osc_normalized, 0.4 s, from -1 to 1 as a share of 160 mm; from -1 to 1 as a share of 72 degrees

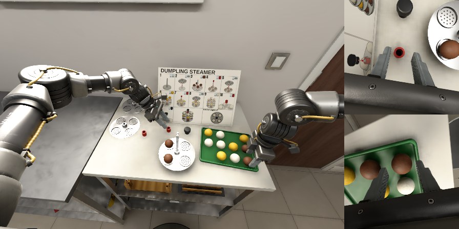R 442 -299 50, 0 0 -100, -99 12 0, 50. L 594 83 63, -7 -57 -82, -99 12 1, 38. Base. Camera 131 8 583, 71 7 -70, 9 -100 0

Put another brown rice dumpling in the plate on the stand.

[0.002, 0.000, -0.092, 0.000, 0.000, 0.000, 0.09, 0.000, 0.000, 0.000, 0.000, 0.000, 0.000, 0.31, 0.000, 0.000, 0.000]
